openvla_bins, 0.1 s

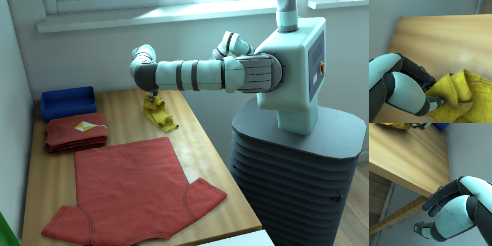R 92 -182 1588, 0 85 53, -99 -8 12, 19, tips 13 24 105, 18 56 105, 4 55 105. L -130 -97 1487, -7 96 25, -22 23 -95, 6, tips 12 -29 104, 17 -48 105, 3 -48 105. Base. Camera 1536, 0 -85 -53

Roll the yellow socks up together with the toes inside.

128 128 128 128 128 128 61 128 128 128 128 128 128 128 128 128 128 127 125 140 124 123 0 128 128 128 128 128 128 128 128 128 128 128 128
